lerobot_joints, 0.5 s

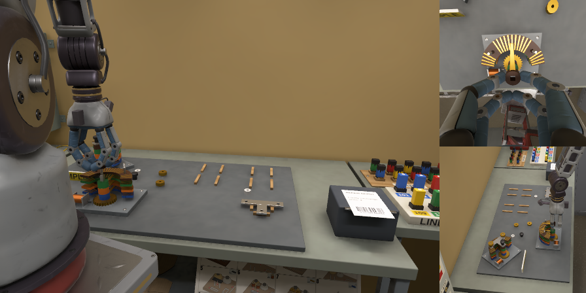R joints -32 27 131 0 22 108, 577 215 131, 0 0 -100, 24 -97 0, 20, tips 18 -18 146, 18 19 146, -18 5 142, -18 -7 143. Torso joints 498. Base. Camera 84 -312 388, 87 38 -31, 40 -92 1
{"j1.pos": -32.2, "j2.pos": 27.3, "j3.pos": 131.0, "j4.pos": -0.1, "j5.pos": 22.0, "j6.pos": 108.3, "grip.pos": 16, "thumb_x.pos": 18.3, "thumb_y.pos": -17.6, "thumb_z.pos": 146.4, "index_x.pos": 18.4, "index_y.pos": 18.7, "index_z.pos": 146.4, "middle_x.pos": -18.4, "middle_y.pos": 5.5, "middle_z.pos": 142.5, "ring_x.pos": -18.4, "ring_y.pos": -7.0, "ring_z.pos": 142.5, "t1.pos": 498.3, "forward.pos": 0.0, "left.pos": 0.0, "turn_left.pos": 0.0}

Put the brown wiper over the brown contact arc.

{"j1.pos": -32.2, "j2.pos": 29.1, "j3.pos": 131.2, "j4.pos": -0.1, "j5.pos": 20.1, "j6.pos": 108.3, "grip.pos": 5, "thumb_x.pos": 18.3, "thumb_y.pos": -5.6, "thumb_z.pos": 141.8, "index_x.pos": 18.4, "index_y.pos": 1.4, "index_z.pos": 140.0, "middle_x.pos": -18.4, "middle_y.pos": 1.2, "middle_z.pos": 139.9, "ring_x.pos": -18.4, "ring_y.pos": -2.4, "ring_z.pos": 140.6, "t1.pos": 498.3, "forward.pos": 0.0, "left.pos": 0.1, "turn_left.pos": 0.0}
